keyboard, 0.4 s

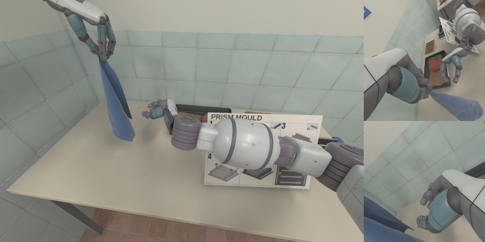R -140 358 495, -86 35 37, 40 1 92, 28, tips 21 34 153, 30 83 155, 6 83 154. L -261 135 504, 2 99 13, -97 5 -24, 0, tips 17 -50 153, 32 -58 154, 6 -64 156. Base. Head 6 40. Camera 587, 0 64 77, 100 0 0

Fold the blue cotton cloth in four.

R> a30 f14 w6 e2 x3 index 0 0 1 middle 0 -2 1
